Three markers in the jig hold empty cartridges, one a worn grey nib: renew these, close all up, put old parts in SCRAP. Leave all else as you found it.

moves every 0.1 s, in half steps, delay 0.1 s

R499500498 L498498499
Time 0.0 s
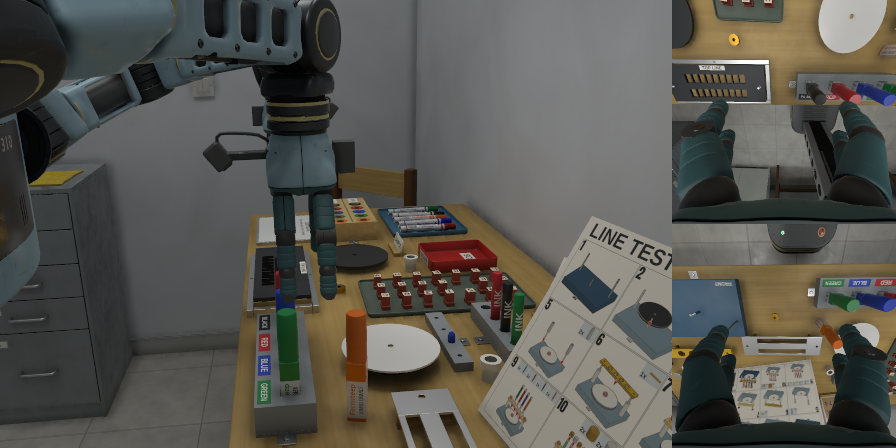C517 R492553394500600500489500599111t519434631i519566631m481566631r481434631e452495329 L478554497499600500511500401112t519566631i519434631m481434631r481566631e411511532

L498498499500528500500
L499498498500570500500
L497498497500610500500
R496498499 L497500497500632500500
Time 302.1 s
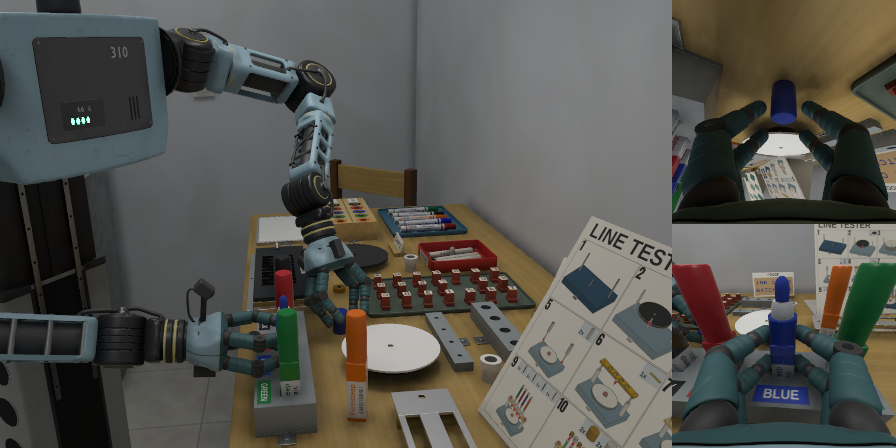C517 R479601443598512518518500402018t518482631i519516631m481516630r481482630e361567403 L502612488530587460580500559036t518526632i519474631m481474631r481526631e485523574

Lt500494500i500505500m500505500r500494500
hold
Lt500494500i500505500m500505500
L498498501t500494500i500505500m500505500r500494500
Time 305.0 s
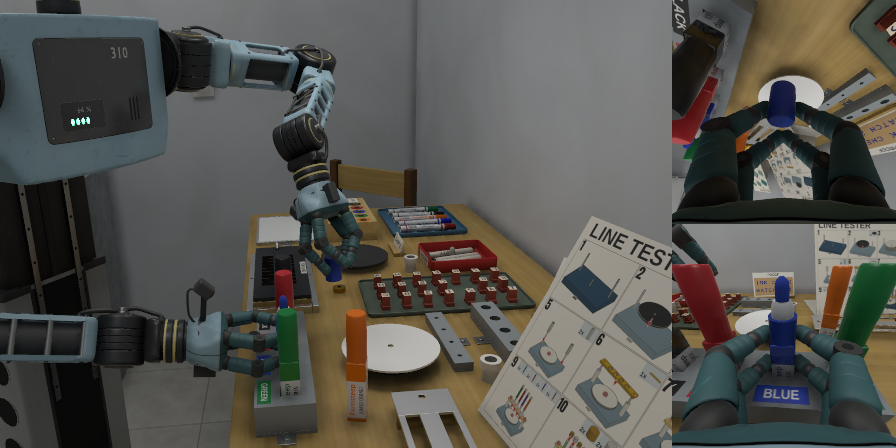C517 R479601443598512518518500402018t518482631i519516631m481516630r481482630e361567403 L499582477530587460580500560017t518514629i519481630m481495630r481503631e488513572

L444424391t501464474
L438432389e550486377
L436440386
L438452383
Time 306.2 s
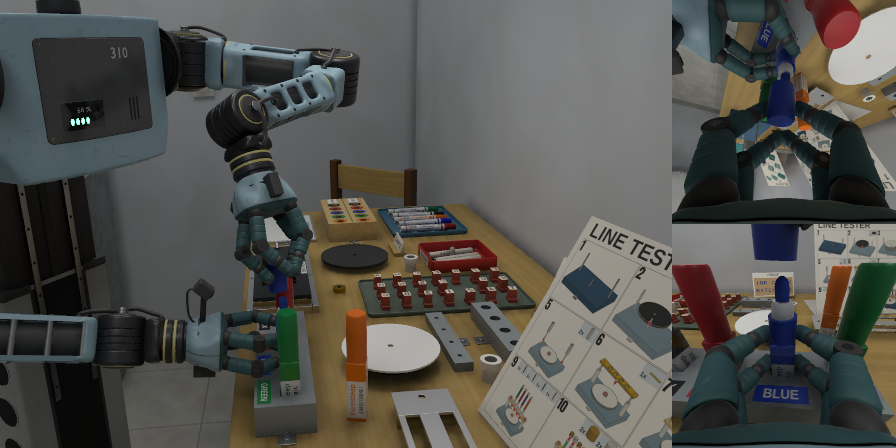C517 R479601443598512518518500402018t518482631i519516631m481516630r481482630e361567403 L482573441530587460580500559017t519514629i519481630m481495630r481503631e499515531

hold
Rt500539476i500449453
hold
L498500501
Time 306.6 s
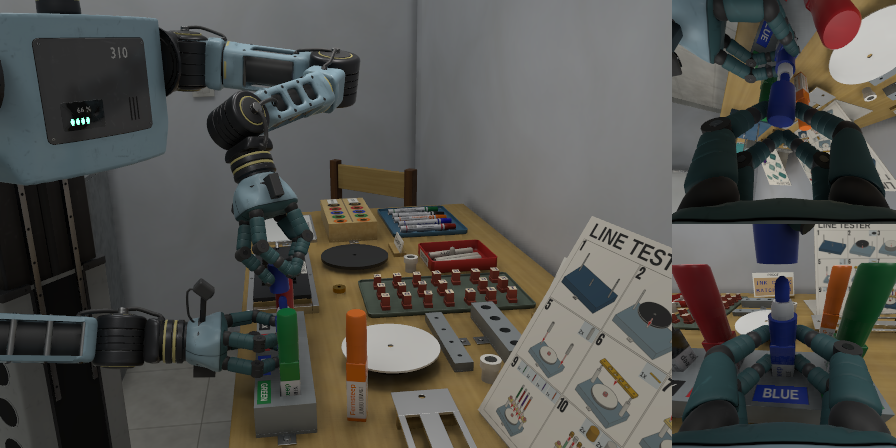C517 R479601443598512518518500402018t518482631i519516631m481516630r481482630e361567403 L482573441530586459581500559017t518514629i519481630m481495630r481503631e499515531

hold
L500504500499500502500
L504512499496500505500
L507522498494500506500
L506530500
L504534501
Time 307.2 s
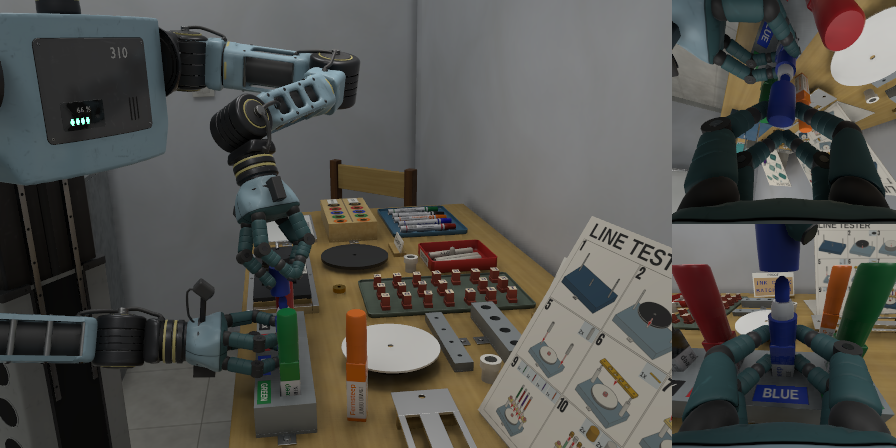C517 R479601443598512518518500402018t518482631i519516631m481516630r481482630e361567403 L483575440528586458581503559017t518514629i519481630m481495630r481503631e498516533

L502534501
L500534500e499510498
L498532499
L498528501
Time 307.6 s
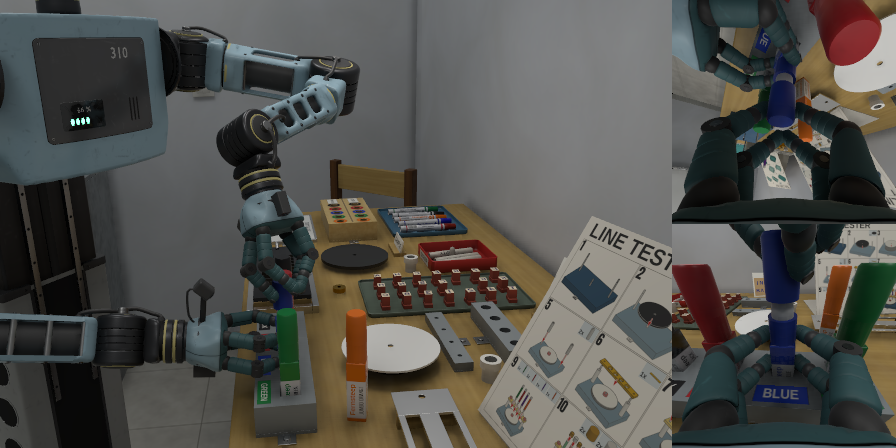C517 R479601443598512518518500402018t518482631i519516631m481516630r481482630e361567403 L483581440527586457581504559017t518514629i519481630m481495630r481503631e498519533

L498526501
L499522502
L499522502t501465477
L499522502
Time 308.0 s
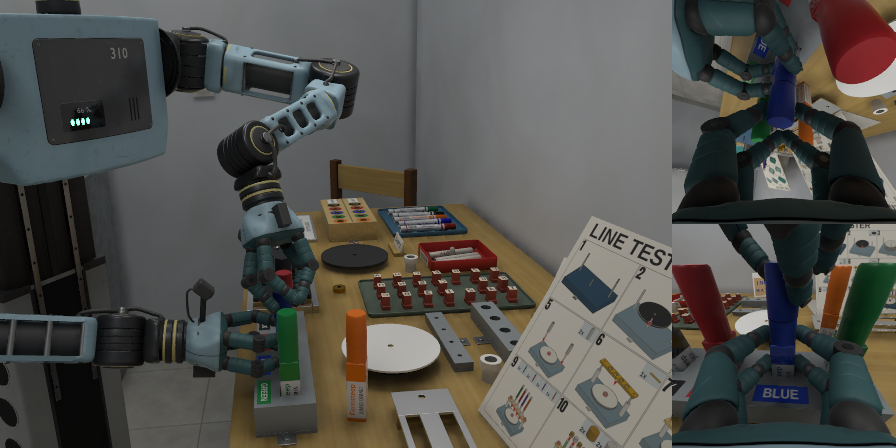C517 R479601443598512517518500402018t518482631i519516631m481516630r481482630e361567403 L483583440527586457581504559017t518514628i519481630m481495630r481503631e498520533

Lt501464474i500552451
hold
L498518501
hold
hold
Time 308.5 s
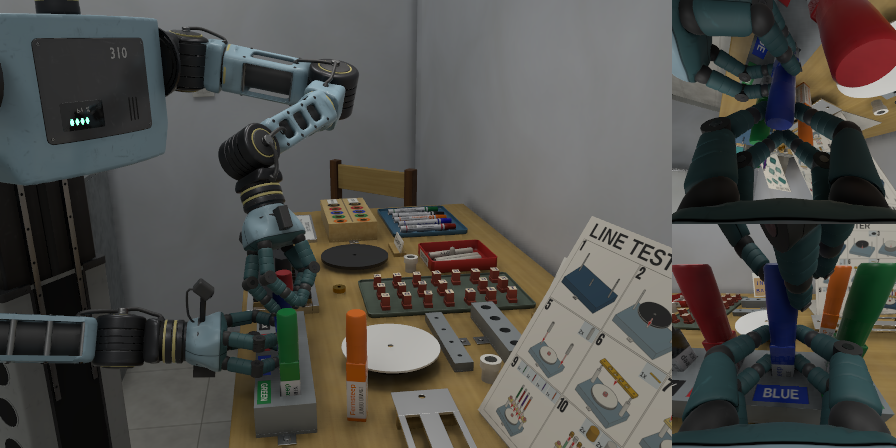C517 R479601443598512517518500402018t518482631i519516631m481516630r481482630e361567403 L484584440527586457581504559016t518513628i519481630m481495630r481503631e498520533

L496506501
L495498503
L495494503
hold
hold
